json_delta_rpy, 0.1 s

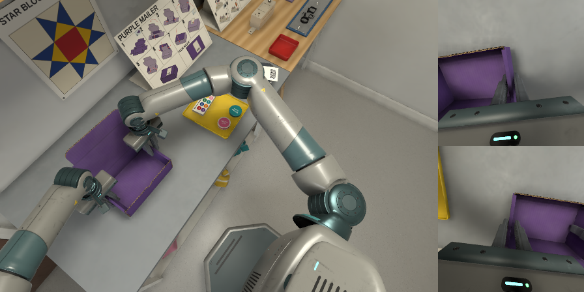R 658 -93 76, 0 3 -100, -7 100 3, 20. L 642 134 45, 0 0 -100, -7 100 0, 18. Base. Camera 249 42 911, 24 -33 -91, -79 -62 1

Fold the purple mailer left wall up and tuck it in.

{"left": {"grip": 0.13}}
